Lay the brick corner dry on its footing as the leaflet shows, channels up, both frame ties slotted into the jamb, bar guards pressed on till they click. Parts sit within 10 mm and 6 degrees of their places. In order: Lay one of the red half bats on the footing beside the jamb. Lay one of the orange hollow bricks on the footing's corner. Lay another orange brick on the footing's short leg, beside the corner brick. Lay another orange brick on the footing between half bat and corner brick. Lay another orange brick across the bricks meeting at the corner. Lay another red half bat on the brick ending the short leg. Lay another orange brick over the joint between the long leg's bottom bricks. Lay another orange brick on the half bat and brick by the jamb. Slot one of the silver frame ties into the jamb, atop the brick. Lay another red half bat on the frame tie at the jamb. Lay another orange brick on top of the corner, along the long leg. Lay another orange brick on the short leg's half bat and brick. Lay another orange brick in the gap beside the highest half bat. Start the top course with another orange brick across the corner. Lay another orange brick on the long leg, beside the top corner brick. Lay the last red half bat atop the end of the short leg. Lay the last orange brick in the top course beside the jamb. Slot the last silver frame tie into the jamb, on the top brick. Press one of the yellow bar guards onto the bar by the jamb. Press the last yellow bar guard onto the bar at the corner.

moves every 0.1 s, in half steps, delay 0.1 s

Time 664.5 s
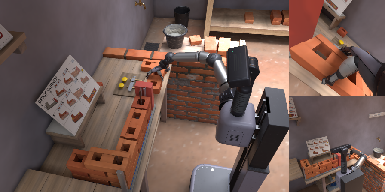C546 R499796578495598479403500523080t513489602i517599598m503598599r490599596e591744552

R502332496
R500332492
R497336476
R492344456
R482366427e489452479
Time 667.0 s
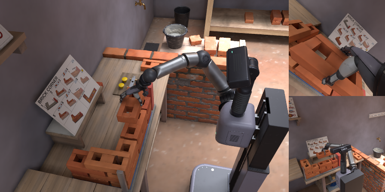C546 R464746467496598479403501524080t512489602i517599598m503598599r490599596e558706503

R462490358
R470504381
R482524421
R494530462
R501520490
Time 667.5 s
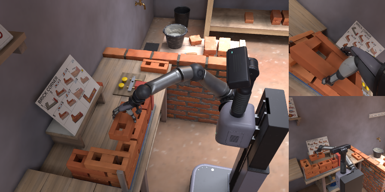C546 R458750445496598479403501524080t512489602i517599598m503598599r490599596e549710486

R504504502
R504492502i500486505
hold
hold
R506488502502500500500
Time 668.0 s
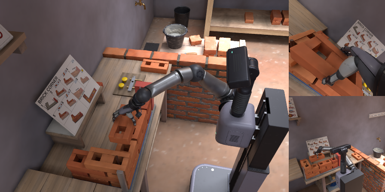C546 R457752445495598479403500524080t512489602i517599598m503598599r490599596e549711486

R506488502
R506500502500500502500
R506520500500500504500
R506552502
R504584502500500504500
